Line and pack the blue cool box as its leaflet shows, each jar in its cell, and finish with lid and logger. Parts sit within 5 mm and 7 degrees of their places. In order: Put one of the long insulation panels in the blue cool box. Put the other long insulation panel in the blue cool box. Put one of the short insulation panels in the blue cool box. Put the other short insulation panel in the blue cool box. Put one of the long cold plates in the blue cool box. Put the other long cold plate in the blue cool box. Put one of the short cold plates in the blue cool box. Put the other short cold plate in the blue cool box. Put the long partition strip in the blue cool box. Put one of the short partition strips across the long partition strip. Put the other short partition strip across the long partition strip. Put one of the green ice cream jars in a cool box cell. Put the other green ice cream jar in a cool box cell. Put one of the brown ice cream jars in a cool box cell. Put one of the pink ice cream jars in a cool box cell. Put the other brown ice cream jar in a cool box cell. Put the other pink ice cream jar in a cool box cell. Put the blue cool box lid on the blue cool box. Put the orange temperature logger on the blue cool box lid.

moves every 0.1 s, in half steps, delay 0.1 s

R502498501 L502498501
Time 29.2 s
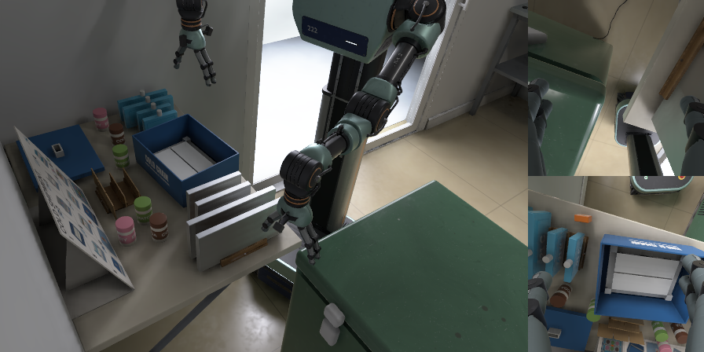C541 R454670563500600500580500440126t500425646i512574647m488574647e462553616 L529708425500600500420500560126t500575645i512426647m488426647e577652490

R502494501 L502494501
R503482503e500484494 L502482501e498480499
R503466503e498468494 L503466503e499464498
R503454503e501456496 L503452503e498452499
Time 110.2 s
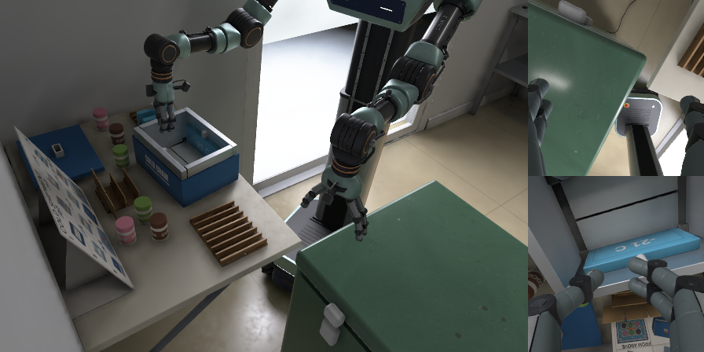C541 R435693524495600492546495411024t500479646i512520647m488520647e493641586 L551681422500600500419500558126t500575645i512426647m488426647e598625487

R486506570501564496500
R486508570498562494500
R484510571498564494500
R485512568498566494500
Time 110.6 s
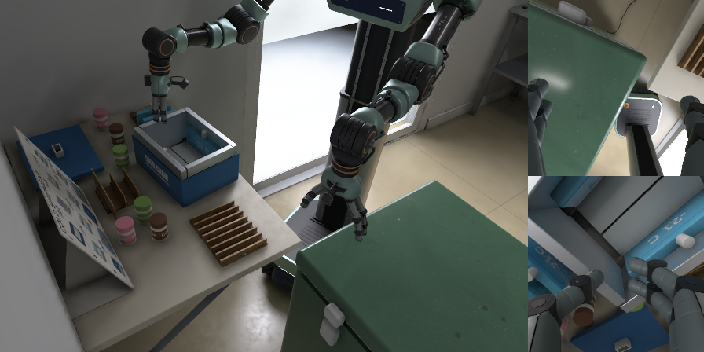C541 R431695538496600495500495400024t500479646i512520647m488520647e490642597 L551681421500600500419500558126t500575645i512426647m488426647e598625487

R486510562499564496500
R487510561499564496500
R487510561497562497500
R487510561497564497500
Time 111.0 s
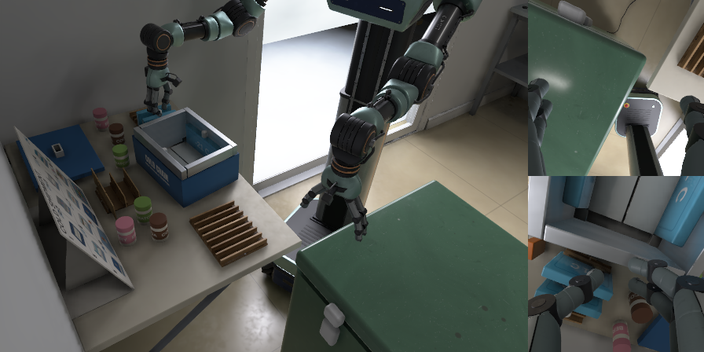C541 R427698552497600496453495412024t500479646i512520647m488520647e487641609 L551681422500600500419500558126t500575645i512426647m488426647e598625487

R488510563497564497500
R489510559495560497500
R488508555495556497500
R492504539498542499500
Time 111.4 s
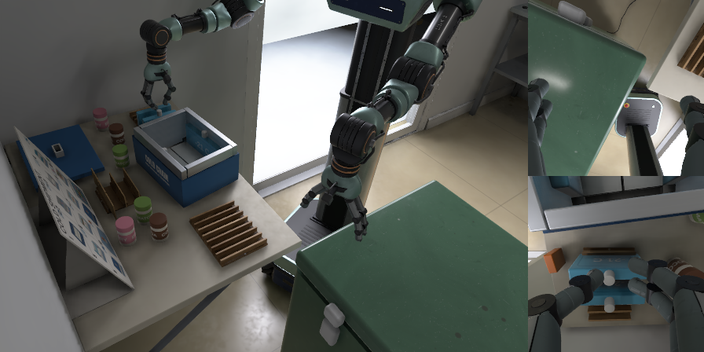C541 R424700565497600494418495443024t500479646i512520647m488520647e485638621 L551680422500600500419500558126t500575645i512426647m488426647e597625487

R497502526498526501500
R501500510500512500500
R503498503500504500500
hold
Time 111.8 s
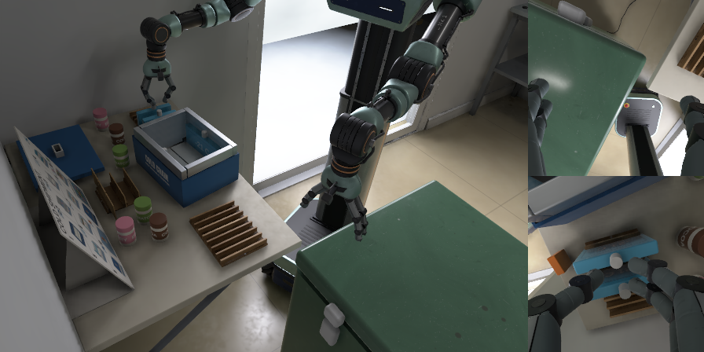C541 R422702571497600494408495462024t500479646i512520647m488520647e485636626 L551680422500600500419500558126t500575645i512426647m488426647e597625487

hold
R502514501
R502530501500498500500
R504536501
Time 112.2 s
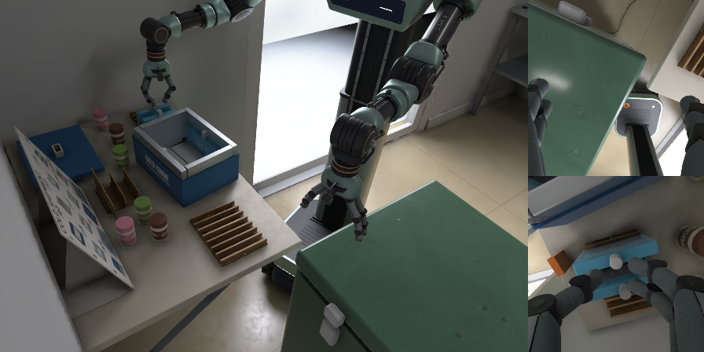C541 R422703571497600493407495462024t500479646i512520647m488520647e485636626 L551680422500600500419500558126t500575645i512426647m488426647e597625487

R504532501499498502500
R504528501
R504524501t500505500i500494500m500496500
R502514501t500506500m500495500
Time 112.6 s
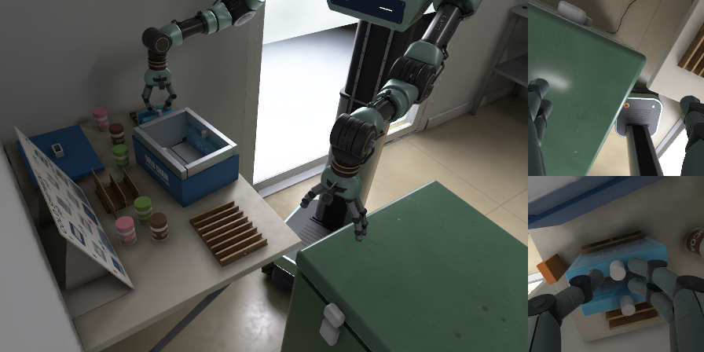C541 R422711571496600493408494461024t500479646i512520647m488520647e487639624 L551681422500600500419500558126t500575645i512426647m488426647e597625487

R502506501i500493500m500495500
Rt500506500i500493499m500495500
Rt500506500i500493499m500495500
Ri500498499m500495500
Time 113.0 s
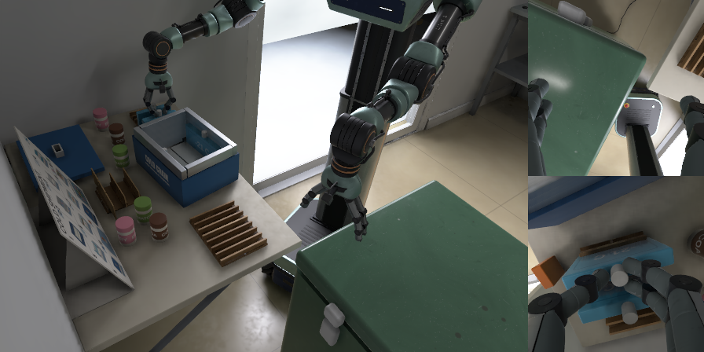C541 R422713571496600493408494461012t500485646i512514647m488515647e487639623 L551681422500600500419500558126t500575645i512426647m488426647e597625487

Rt500500499m500495500
Rt500504498i500495498m500498499
Rt500508496i500491497m500495497
Rt500511496i500490497m500494497
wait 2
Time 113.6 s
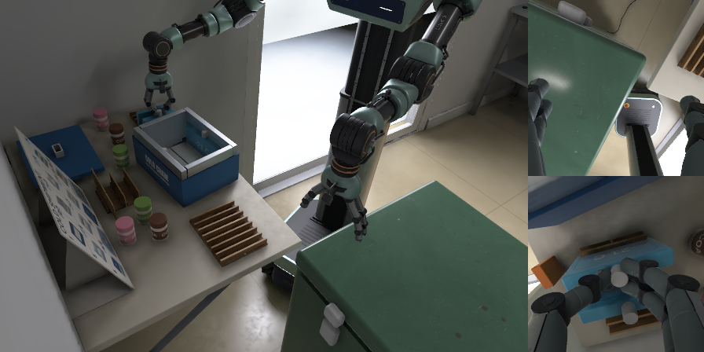C541 R422713571496600493408494461006t500488645i512512647m488512646e487639623 L551681422500600500419500558126t500575645i512426647m488426647e597625487

R502474499
R502446499
R501416502500500500500t500510496i500491496m500493497
R505398503
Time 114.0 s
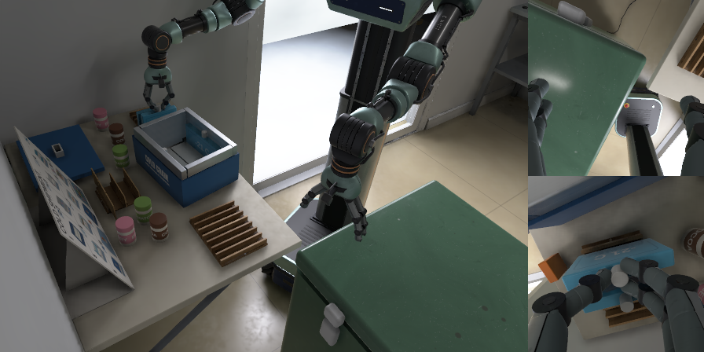C541 R422706570496600493408494461006t500489645i512512647m488512646e486638625 L551681422500600500419500558126t500575645i512426647m488426647e597625487

R504390501t500511495i500490496m500492497
R506392498t500512495i500489496
R514394484t500513494m500491496
R526408464499498498500
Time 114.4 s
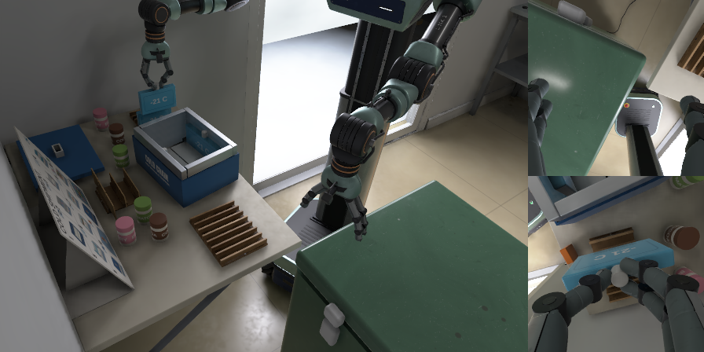C541 R423684570496600493408494461006t500489645i512512647m488511646e481630632 L551680422500600500419500558126t500575645i512426647m488426647e597625487

R542440441498496499500i500488495
R556468423498496499500
R566490414498494499500
R565500412498494499500
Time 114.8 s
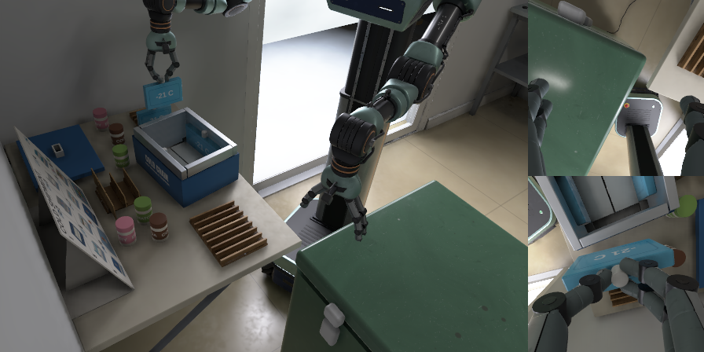C541 R432673557498600491409494459005t500489645i512512647m488511646e480632626 L551680422500600500419500558126t500575645i512426647m488426647e597625487

R564504413497496497500
R562504415497496497500
R564504413498494499500
R562502415498494499500
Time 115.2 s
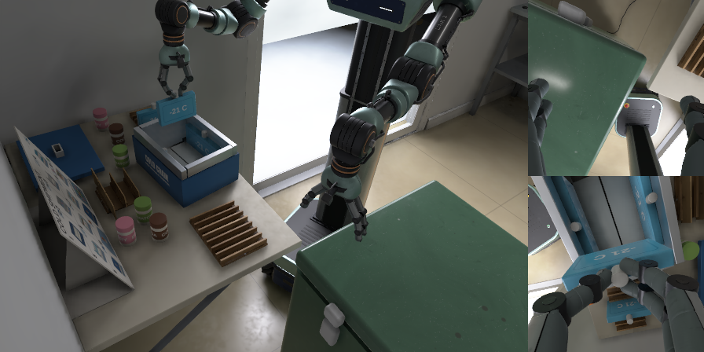C541 R445675538500599490410495456005t500489645i512512647m488511646e489642607 L551681422500600500419500558126t500575645i512426647m488426647e597625487

R564502415498494499500
R564504415498496499500
R562504415498496499500
R559502418496494499500
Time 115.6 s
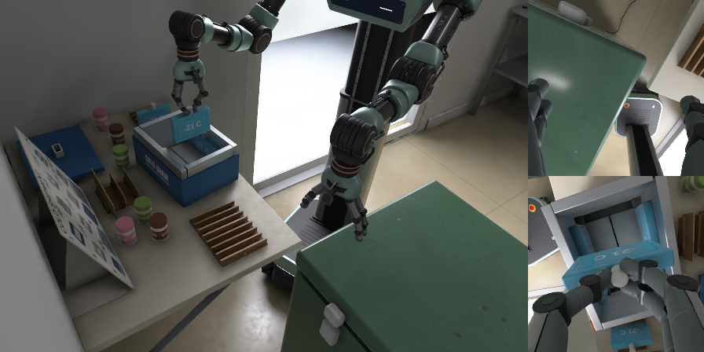C541 R458676519502599488412496452005t500489645i512512647m488511646e500647588 L551681421500600500419500558126t500575645i512426647m488426647e597625487

R546502438
R531500461498498499500
R516498481
R505496497
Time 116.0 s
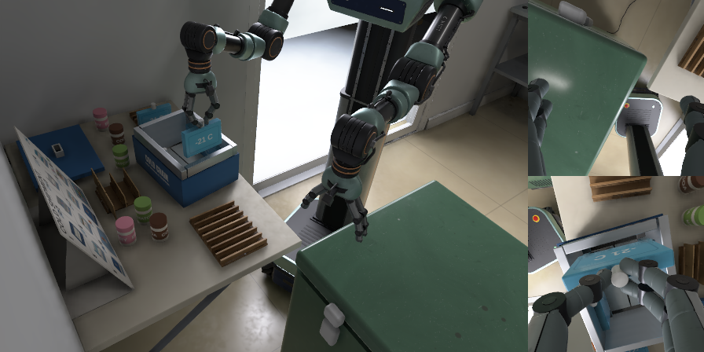C541 R467677507503599487413496450005t500489645i512512647m488511646e509646576 L551681421500600500419500558126t500575645i512426647m488426647e598625487

hold
hold
hold
hold
hold
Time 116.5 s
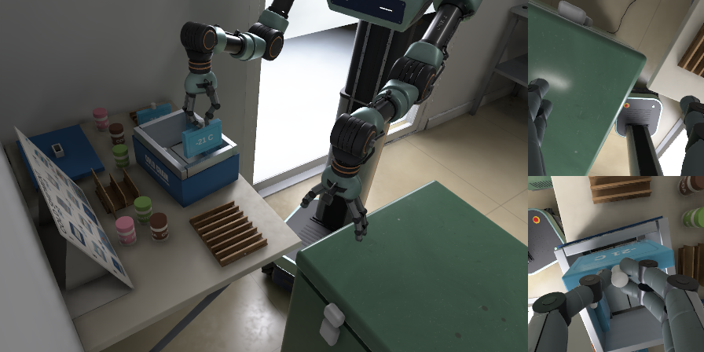C541 R467677506503599486413496450005t500489645i512512647m488511646e510646576 L551681422500600500419500558126t500575645i512426647m488426647e598625487

R501498504
hold
R501498502
hold
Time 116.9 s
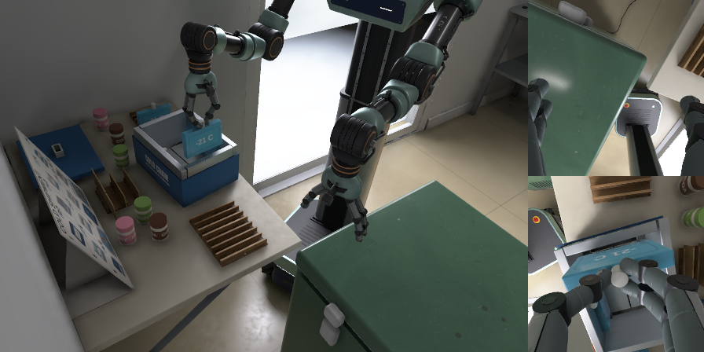C541 R467677507503599486413496450005t500489645i512512647m488511646e510646576 L551681421500600500419500558126t500575645i512426647m488426647e598625487

hold
R503512503499496498500
R503528503497494497500
R503548503
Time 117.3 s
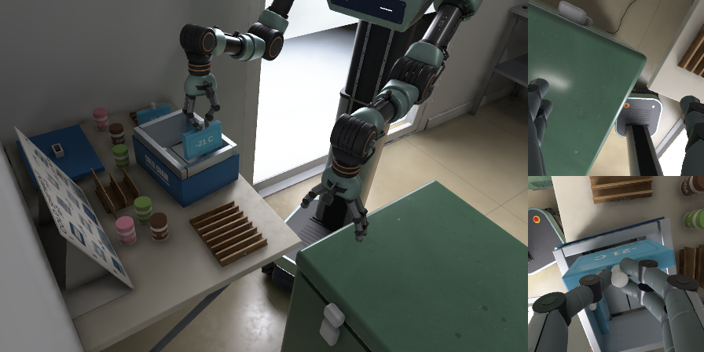C541 R467680507504599486414497449005t500489645i512512647m488511646e509646576 L551681421500600500419500558126t500575645i512426647m488426647e598625487

R502560501
R504568501
R504570499
R504560499
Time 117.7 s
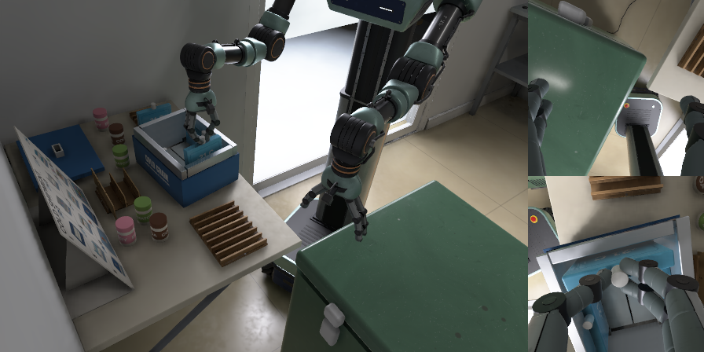C541 R467693506505599485415497448005t500489645i512512647m488511646e511648578 L551681421500600500419500558126t500575645i512426647m488426647e598625487

R504546501
R504534501
R502526501
R502522501
